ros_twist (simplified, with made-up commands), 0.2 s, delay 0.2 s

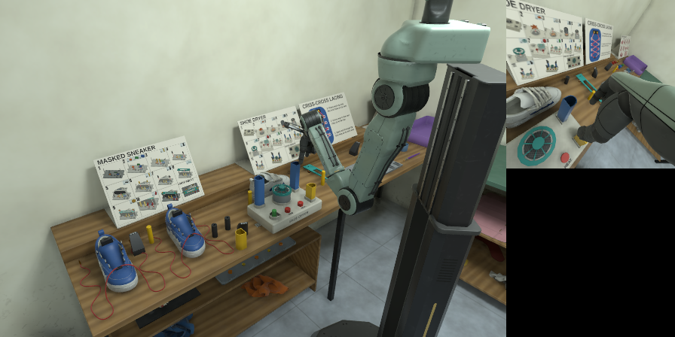R 301 -442 270, 16 -6 -99, -38 -93 0, 38, tips 20 17 149, 20 95 150, 8 52 89, -13 48 80. Base. Camera 381 955 952, 10 -88 -47, -99 -10 -1

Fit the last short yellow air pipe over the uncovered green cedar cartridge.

twist: {linear: {x: 0.004, y: 0.002, z: 0.002}, angular: {x: 0.00, y: 0.00, z: 0.00}}
gripper: {position: 0.039}
thumb: {thumb_x: 0.000, thumb_y: 0.000, thumb_z: 0.000}
index: {index_x: 0.000, index_y: 0.000, index_z: 0.000}
middle: {middle_x: 0.000, middle_y: 0.000, middle_z: 0.000}
ring: {ring_x: 0.000, ring_y: 0.000, ring_z: 0.000}
cmd_vel: {linear: {x: 0.000, y: 0.000}, angular: {z: 0.28}}
